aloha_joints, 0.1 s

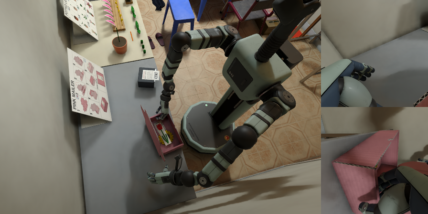R joints 110 3 3 103 -35 25 -107, 533 -83 62, 60 -7 -79, 9 100 -1, 25, tips 13 21 104, 17 58 106, 3 58 105, -10 59 102. L joints 109 11 -14 56 -41 -11 19, 686 223 170, -1 -47 -89, -100 3 0, 81, tips 12 11 103, 17 -89 104, 3 -90 105, -11 -90 102. Torso joints 775. Base. Camera 752 297 1161, -21 -35 -91, -90 43 4
[1.897, 0.199, -0.244, 0.974, -0.717, -0.198, 0.329, 1.00, 0.012, 0.011, 0.103, 0.017, -0.089, 0.104, 0.003, -0.090, 0.105, -0.011, -0.090, 0.102, 1.927, 0.057, 0.054, 1.796, -0.612, 0.443, -1.869, 0.31, 0.013, 0.021, 0.104, 0.017, 0.058, 0.106, 0.003, 0.058, 0.105, -0.010, 0.059, 0.102, 0.775, 0.000, 0.000, 0.000]

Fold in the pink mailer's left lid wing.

[1.877, 0.204, -0.233, 0.945, -0.714, -0.201, 0.334, 1.00, 0.012, 0.010, 0.103, 0.017, -0.089, 0.104, 0.003, -0.090, 0.105, -0.011, -0.090, 0.102, 1.816, 0.047, 0.077, 1.675, -0.580, 0.472, -1.894, 0.31, 0.013, 0.020, 0.104, 0.017, 0.058, 0.106, 0.003, 0.058, 0.105, -0.010, 0.059, 0.102, 0.778, 0.000, 0.000, 0.000]
